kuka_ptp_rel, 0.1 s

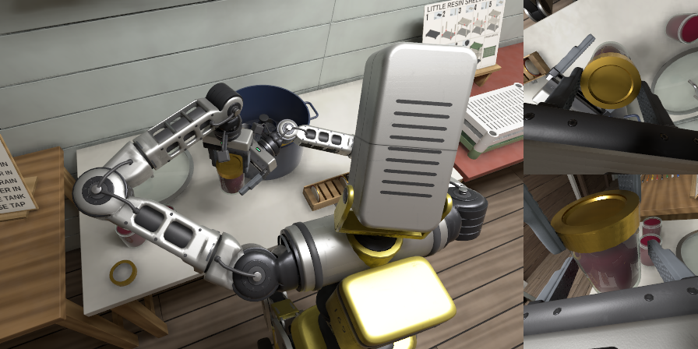R joints 63 7 -71 82 -56 52 -65, 360 201 229, -40 88 -24, 91 41 1, 96. L joints 120 53 -98 117 -67 97 -146, 360 200 292, -1 1 -100, 51 86 1, 73. Torso joints 353. Base. Camera -134 268 931, 56 -17 -81, -28 -96 2

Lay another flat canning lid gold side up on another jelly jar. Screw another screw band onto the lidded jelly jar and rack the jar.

R: PTP_REL {A1 0.05, A2 0.38, A3 0.23, A4 0.07, A5 0.21, A6 0.37, A7 -0.11}
L: GRIP(65.4)
